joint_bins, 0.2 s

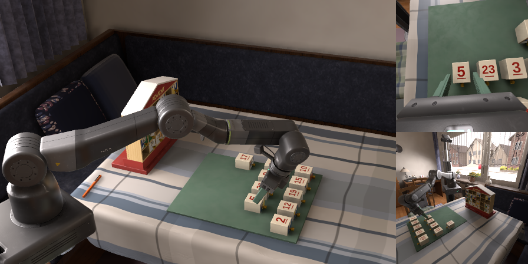R joints 35 87 13 16 103 -145, 619 -398 69, -17 44 -88, 94 35 0, 53. Torso joints 499. Base. Camera -463 -1225 1134, 60 61 -52, 69 -72 -5

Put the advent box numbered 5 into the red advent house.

128 136 123 128 127 126 122 128 128 128 128
